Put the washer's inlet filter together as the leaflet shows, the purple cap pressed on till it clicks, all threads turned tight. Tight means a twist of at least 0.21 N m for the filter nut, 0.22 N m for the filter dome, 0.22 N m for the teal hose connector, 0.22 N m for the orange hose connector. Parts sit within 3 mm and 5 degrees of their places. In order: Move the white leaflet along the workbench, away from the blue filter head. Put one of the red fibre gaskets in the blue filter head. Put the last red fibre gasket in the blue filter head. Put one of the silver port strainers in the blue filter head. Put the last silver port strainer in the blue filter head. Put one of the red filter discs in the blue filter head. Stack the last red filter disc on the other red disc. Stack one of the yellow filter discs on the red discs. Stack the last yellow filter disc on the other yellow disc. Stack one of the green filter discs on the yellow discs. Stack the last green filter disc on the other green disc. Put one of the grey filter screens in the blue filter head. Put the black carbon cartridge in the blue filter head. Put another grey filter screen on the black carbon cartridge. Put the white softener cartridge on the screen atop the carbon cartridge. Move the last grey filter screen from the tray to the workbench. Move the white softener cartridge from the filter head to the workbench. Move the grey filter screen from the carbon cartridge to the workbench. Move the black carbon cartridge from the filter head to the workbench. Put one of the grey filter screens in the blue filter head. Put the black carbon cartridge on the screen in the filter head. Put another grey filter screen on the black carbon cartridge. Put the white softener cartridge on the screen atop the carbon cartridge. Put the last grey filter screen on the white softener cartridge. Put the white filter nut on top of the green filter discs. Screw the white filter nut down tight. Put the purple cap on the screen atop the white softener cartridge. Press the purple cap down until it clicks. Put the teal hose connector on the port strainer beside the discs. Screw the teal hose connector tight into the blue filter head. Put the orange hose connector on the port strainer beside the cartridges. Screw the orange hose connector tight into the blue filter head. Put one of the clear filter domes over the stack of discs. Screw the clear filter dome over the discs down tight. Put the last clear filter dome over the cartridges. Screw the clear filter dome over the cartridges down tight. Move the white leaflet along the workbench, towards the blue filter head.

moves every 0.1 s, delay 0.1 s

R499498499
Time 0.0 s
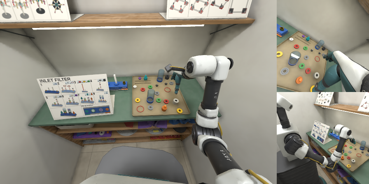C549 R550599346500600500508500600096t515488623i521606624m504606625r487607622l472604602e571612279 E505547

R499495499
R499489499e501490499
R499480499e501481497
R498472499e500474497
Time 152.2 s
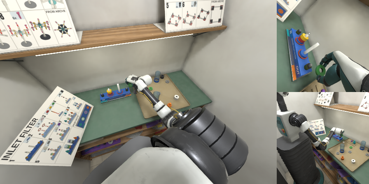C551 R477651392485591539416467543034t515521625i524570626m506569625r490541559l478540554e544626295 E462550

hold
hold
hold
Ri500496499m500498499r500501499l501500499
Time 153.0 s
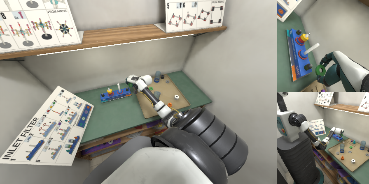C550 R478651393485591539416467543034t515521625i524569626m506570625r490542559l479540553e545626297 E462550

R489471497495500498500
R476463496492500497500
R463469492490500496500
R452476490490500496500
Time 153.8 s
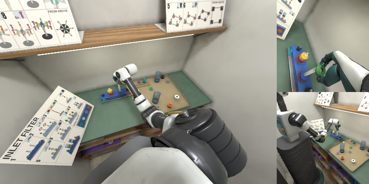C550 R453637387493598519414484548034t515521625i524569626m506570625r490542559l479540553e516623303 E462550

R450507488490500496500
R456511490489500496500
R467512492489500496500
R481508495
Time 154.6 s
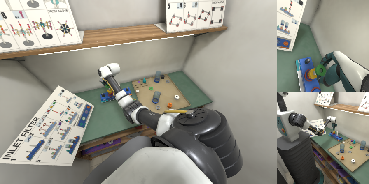C550 R432643381500600500413500550034t515521625i524569626m506570625r490542559l479540553e492612304 E462550

hold
hold
R500500498
R501502497
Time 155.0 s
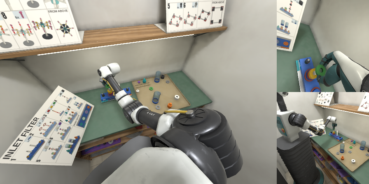C550 R432643382500600500413500550034t515521625i524569626m506570625r490542559l479540553e492612304 E462550

R501505497
R500506498
R500510498
R500513499
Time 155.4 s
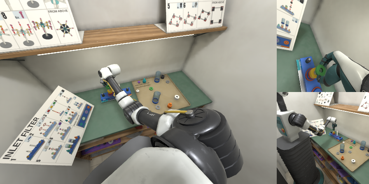C550 R432646381500600500413500550034t515521625i524569626m506570625r490542559l479540553e492612304 E462550

R500516499
R500516499
R500514498
R500510498t501508498m500497500
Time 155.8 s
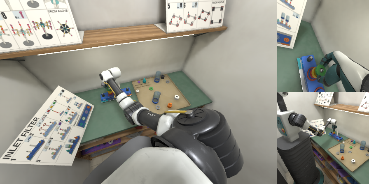C550 R432653381500600500413500550034t515521625i524569626m506570625r490542559l479540553e493613303 E462550

R500505498
hold
hold
hold
hold
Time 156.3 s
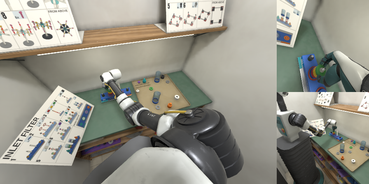C550 R432655381500600500413500550033t515521624i524570626m506570626r490542559l479540553e493614302 E462550

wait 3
Rt501504500i499498500m500498500
Rt500499500i500499500m500499500
Rt500498500i500502500m500502500
R500498498t500496500i500504500m500504500
Rt500493500i500510500m500510500r500500502l500500502
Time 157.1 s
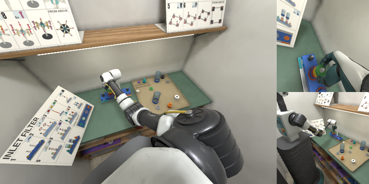C550 R432655381500600500413500550037t515519624i524571626m506571626r490542559l479540553e493614302 E462550

Rt500495500i500508500m500508500l500498503
Rt500498500m500504499
Ri499501499r500500502l501499503
R500489499
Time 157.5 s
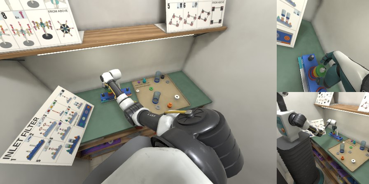C550 R432655381500600500413500550050t515514624i524579626m506579625r490542561l479538557e493614302 E462550

R500473499r500500502
R505458501r500500502l500500501
R515452502l500500501
R529458506r500500502l500500501
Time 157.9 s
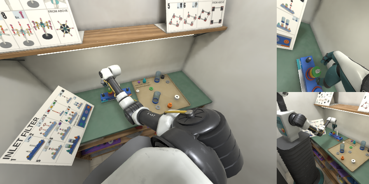C550 R434642382500600500413500550050t515515624i523579625m506579625r490542564l479539558e494613304 E462550

R543472509
R553487512r500499501
R557498513l500500501
R557505513r500499501
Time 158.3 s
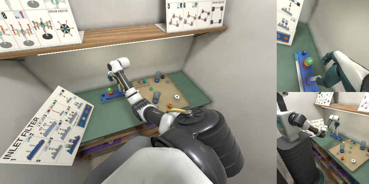C550 R453635387500600500413500550050t515515624i523579625m506579625r490541565l479539559e508615310 E462550

R556510512
R555513512
R554515512
R554517512
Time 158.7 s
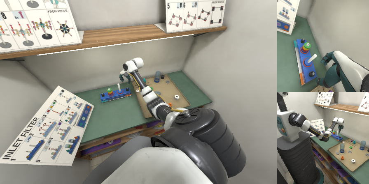C550 R475641392500600500413500549050t515515624i523579625m506579625r490540566l479539560e529616314 E462550

R553518512
R554520512
R552520512
R553521512
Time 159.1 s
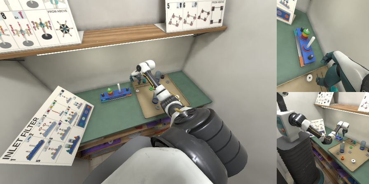C550 R496649398500600500413500549050t515515624i523579625m506579625r490540566l479539560e547613315 E462550

R552521512
R552523512
R551523512
R548522510
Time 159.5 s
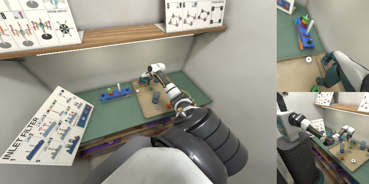C550 R513657403500600500413500549050t515515624i523579625m506579625r490540566l479539560e556609316 E462550

R540519508
R529513505
R515506503
hold
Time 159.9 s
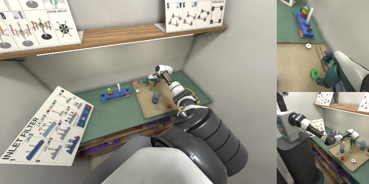C550 R528665406500600500413500550050t515515624i523579625m506579625r490540566l479539560e559604318 E462550

hold
hold
hold
R499509498
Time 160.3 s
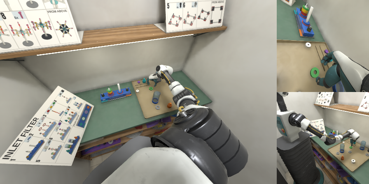C550 R528665407500600500413500550050t515515624i523579625m506579625r490540566l479539560e559604318 E462550

R499520498
R499524498
R499521499
R500516499
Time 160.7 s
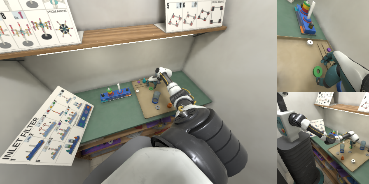C550 R528673406500600500413500550050t515515624i523579625m506579625r490540566l479539560e553606319 E462550

R499512498
R500506498
hold
hold
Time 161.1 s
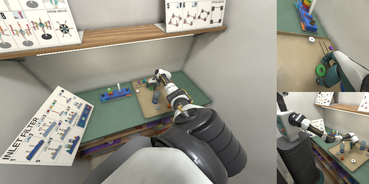C550 R528677407500600500413500550050t515515624i523579625m506579625r490540566l479539560e550606320 E462550

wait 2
Rt500505500i500496500m500495500
hold
Rt500505500i500496500m500495500
Rt500504500i500496500m500495500
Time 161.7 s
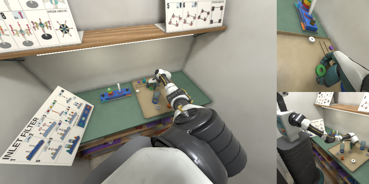C550 R528677407500600500413500550042t515519624i523576625m506574625r490540566l479539560e550606320 E462550

Rt500504500i500496500m500495500
Rt500504500i500496500m500495500
Rt500499500i500496500m500501500
Rm500501500
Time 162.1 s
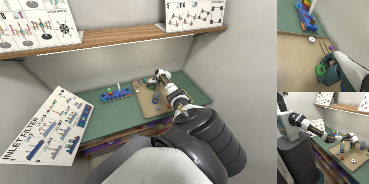C550 R528677407500600500413500550035t515521625i523571625m506571625r490540566l479539560e550606320 E462550

Rt500502499i500501500m500499499
Rt501509499i501500500m500496499r500500499l500501498
R500496498i500499500r500500497l501500497
R499488498t501506499l501500497
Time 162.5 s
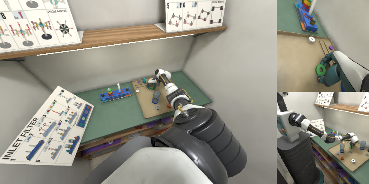C550 R528677407500600500413500550034t515522624i524572625m506571625r490540565l479539559e550606320 E462550

R498478498500501500500t500505499i499497499m500496499r500500497l501500497
R490466496r500500497
R480460493500502500500l500501498
R466458490500503500500i500498500r499501498
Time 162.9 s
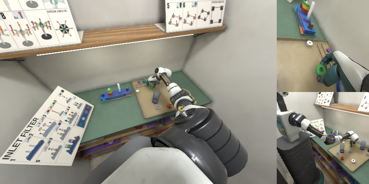C550 R526669406500600500414500550034t515522624i523571625m506570625r491540561l479539555e555606318 E462550

R458460488500503500500
R451464487500502501500
R448467486500502501500r500501499l500501499
R446471486500502500500
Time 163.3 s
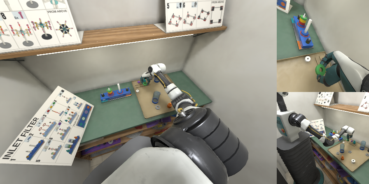C550 R509654402500600500416500553034t515522624i524571625m506570625r490541560l479540554e557609315 E462550

R444472486500502500500
R443475485500502500500
R444477485500502500500
R443479485500502500500
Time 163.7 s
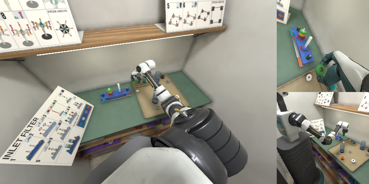C550 R488644396500600500417500556034t515522624i524571625m506570625r490542559l478541554e544615314 E462550

R443481485500502500500
R441483484500502500500
R441485484500503500500
R440487484500503500500
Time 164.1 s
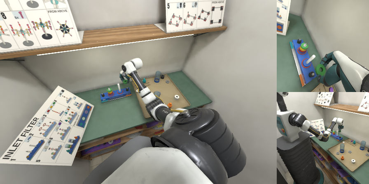C550 R463637390500600500419500559034t515522624i524571625m506570625r490542559l478541554e516617310 E462550

R441491484
R441497484500502500500
R443504484500503500500
R454514487501503500500
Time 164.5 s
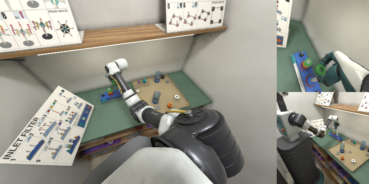C550 R440636384500600499421500562034t515522624i524571625m506570625r490542559l478541554e496614305 E462550

R469521490501503500500
R485517495
R495507497
R499500499
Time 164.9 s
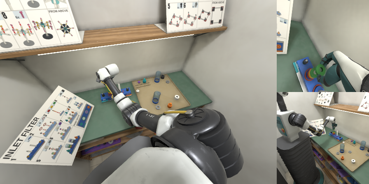C550 R432643382500600500423500564034t515522624i524571625m506570625r490542559l478541554e491613301 E462550

hold
hold
R499498498
hold
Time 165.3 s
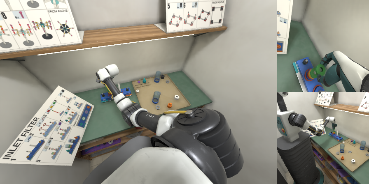C550 R432643382500600500423500564034t515522624i524571625m506570625r490542559l478541554e490613301 E462550

R501499498
R502501498
R502504498
R501506498
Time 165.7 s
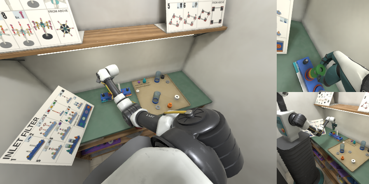C550 R432644381500600500423500564034t515522624i524571625m506570625r490542559l478541554e491614300 E462550

R500507498
R500509498
R500510498
R500511498
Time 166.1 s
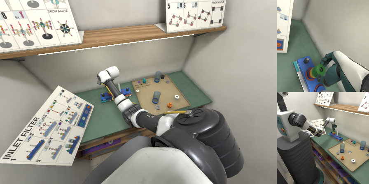C550 R433648381500600500423500564034t515522624i524571625m506570625r490542559l478541554e491615300 E462550

R500510499
R500508499
R500505499
hold
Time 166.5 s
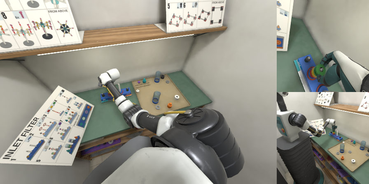C550 R433652381500600500423500564034t515522624i524571625m506570625r490542559l478541554e492615299 E462550

hold
hold
Rt500504500m500497500
Rt500501500i500499500m500499500
Rt500499500i500501500m500501500
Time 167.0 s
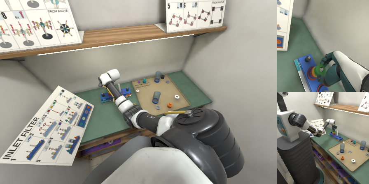C550 R433652381500600500423500564034t515522624i524571625m506571625r490542559l478541554e492615299 E462550

Rt500497500i500503500m500503500
Rt500495500i500505500m500505500
Rt500494500i500506500m500507500r500499503l500500502
Rr500498503l500500503
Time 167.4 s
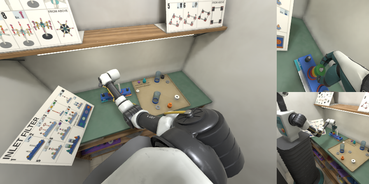C550 R433652381500600500423500564042t515518625i524575625m506575626r490542559l478541554e492615299 E462550

Rr500498504
Rr500499503
Rl500500502
R500495499r500500502
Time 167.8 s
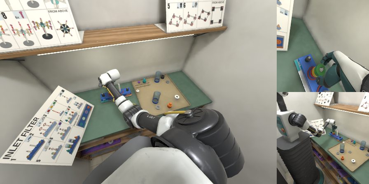C550 R433652381500600500423500564049t515515624i524579625m506579626r490540564l478541556e492615299 E462550

R500481499
R503465499500502500500r500501501l500499501
R512454499498505499500l501498502
R524454499496509499500
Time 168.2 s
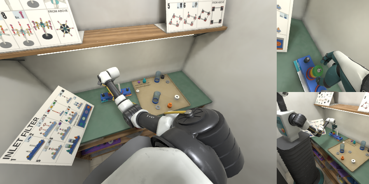C550 R433644381500600500424500565049t515515624i524579625m506579626r490540566l478540559e491614300 E462550

R538464500494514499500
R548478499493517498500
R553490497492519498500
R553496496493520498500
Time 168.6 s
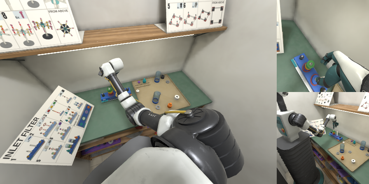C550 R449632381501600492438507578049t515515624i524579625m506579626r490540566l479539560e499616304 E462550

R552501494494520498500
R553503493494520497500
R554504492495520497500
R553504491496520497500
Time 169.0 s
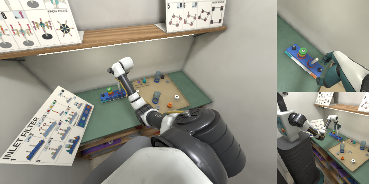C550 R469633379500599484462515591049t515515624i524579625m506579626r490540566l479539560e514621304 E462550

R552504489497520497500
R552504487497520496500
R552503486498520496500
R551503486499520497500
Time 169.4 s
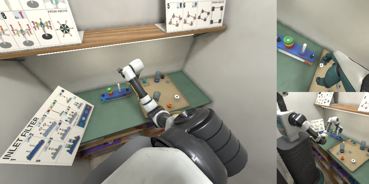C550 R487635376499598481485519597049t515515624i524579625m506579626r490540566l479539560e527624303 E462550

R550502484500520497500
R549502482501521496500
R546502481502520496500
R545502480502520496500
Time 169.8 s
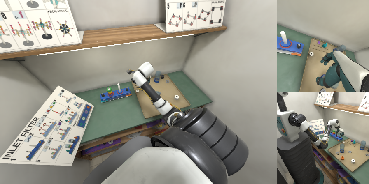C550 R510636370497598482517518597049t515515624i524579625m506579626r490540566l479539560e554622299 E462550

R543502479503520496500
R541502477505520496500
R538505475506520496500
R534508474507519497500
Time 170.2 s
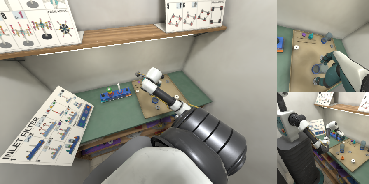C550 R525638363498599487540513591049t515515624i524579625m506579626r490540566l479539560e573614296 E462550

R529518472507518497500
R523528473508515498500
R513540481505510499500
R505546491502505499500
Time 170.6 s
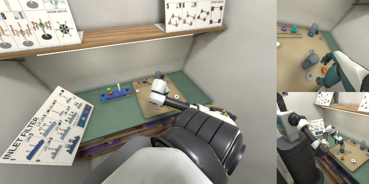C550 R538646352499600499562501578049t515515624i524579625m506579626r490540566l479539560e587609283 E462550

R499547497
R498540500
R498525500
R499510500
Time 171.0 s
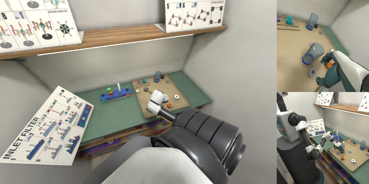C550 R539664351500600499564501577049t515515624i524579625m506579626r490540566l479539560e576622271 E462550

R499501500501500500500
hold
hold
hold
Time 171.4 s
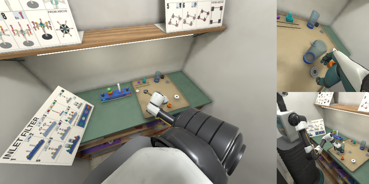C550 R539665351500600500564500577049t515515624i524579625m506579626r490540566l479539560e576622271 E462550

hold
hold
R497499502
hold
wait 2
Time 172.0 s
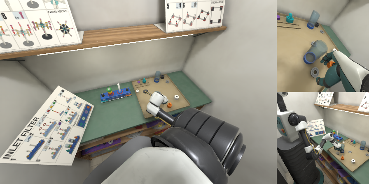C550 R539665352500600500564500577049t515515624i524579625m506579626r490540566l479539560e575622271 E462550

hold
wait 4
R499510500
R499521500
R499526500
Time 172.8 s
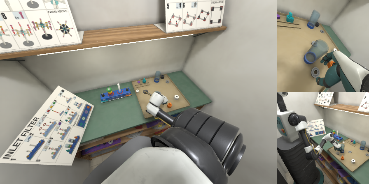C550 R539668352500600500564500577049t515515624i524579625m506579626r490540566l479539560e574623270 E462550

R499522500
R499518500
R498513500
R499507500
